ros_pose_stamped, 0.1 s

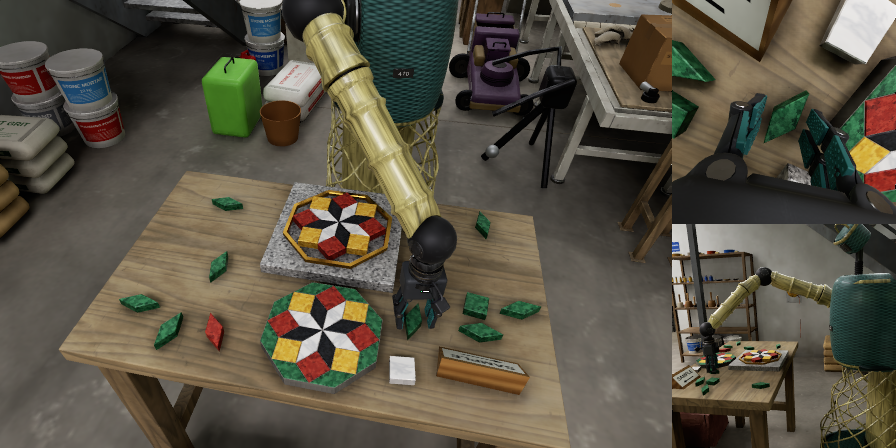R 894 -72 35, -1 -1 -100, -3 -100 1, 55. Base. Camera 1458 -282 852, -72 5 -69, 6 100 1
pose: {position: {x: 0.8937, y: -0.0722, z: 0.0348}, orientation: {x: 1.000, y: -0.013, z: -0.003, w: 0.005}}
gripper: {position: 0.0549}
base: {forward: 0.0000, left: 0.0000, turn_left: 0.000}

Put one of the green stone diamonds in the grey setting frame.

pose: {position: {x: 0.8940, y: -0.0724, z: 0.0346}, orientation: {x: 1.000, y: -0.013, z: -0.003, w: 0.005}}
gripper: {position: 0.0238}
